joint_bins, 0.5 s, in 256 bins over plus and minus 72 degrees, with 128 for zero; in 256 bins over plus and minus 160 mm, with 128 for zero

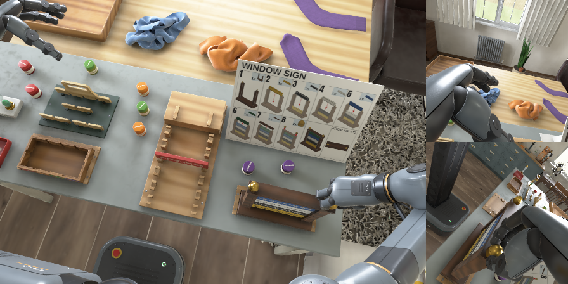R joints 55 95 -95 47 -28 97 40, 396 -607 1078, -1 -1 -100, -6 100 -1, 16, tips 17 31 122, 25 64 124, 6 64 123, -14 43 56. L joints 47 57 -14 113 -119 75 -96, 576 79 1317, 24 -70 -67, -94 -35 3, 96, tips 17 13 122, 29 -106 123, 6 -107 125, -18 -107 121. Torso joints 777. Base. Camera 197 -343 1858, 35 8 -93, 21 -98 0

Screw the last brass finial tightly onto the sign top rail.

115 160 128 177 160 65 182 4 128 129 128 128 128 128 128 127 128 128 128 128 128 128 128 128 128 128 128 255 128 128 128 128 128 128 128 128 128 128 128 128 128 128 128 128
